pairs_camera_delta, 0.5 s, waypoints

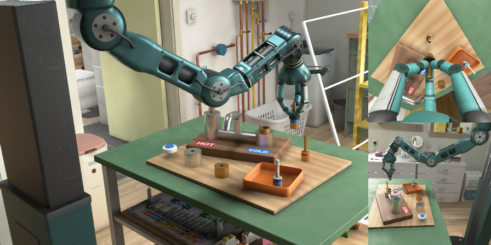R 339 -35 1429, 7 94 32, -50 31 -81, 4, tips 0 -11 152, 9 5 152, -8 5 152. Base. Camera 631, -6 -94 -32

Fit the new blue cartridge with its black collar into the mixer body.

position x=-71 y=-19 z=+72 rotation rx=-0.9 ry=-16.6 rz=-5.3 grip=-4 thumb thumb_x=+0 thumb_y=+7 thumb_z=-4 index index_x=-9 index_y=-7 index_z=-6 middle middle_x=+10 middle_y=-6 middle_z=-6 | base forward=+0 left=+0 turn_left=+0.0
